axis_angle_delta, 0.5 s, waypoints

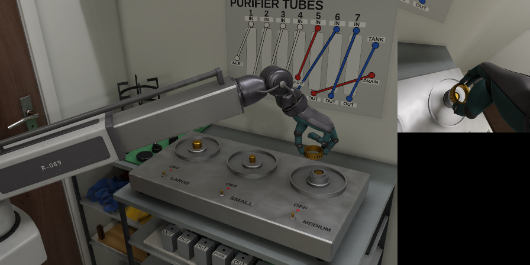R 656 -597 176, 0 1 -100, 55 -84 -1, 45, tips 14 14 122, 24 73 123, 6 74 123, -8 28 64, -17 31 57. Base. Camera -281 -905 706, 73 53 -44, 56 -82 -7

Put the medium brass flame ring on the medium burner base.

position: -0.5 -2.7 -3.3; rotation: -0.04 -0.05 -1.00 3.5; gripper: 3.1; thumb: 0.1 2.0 -0.4; index: -0.1 -1.2 -0.2; middle: 0.0 -1.0 -0.3; ring: 0.0 0.0 -0.1; little: 0.1 -0.1 0.1
base: -0.1 0.0 0.0
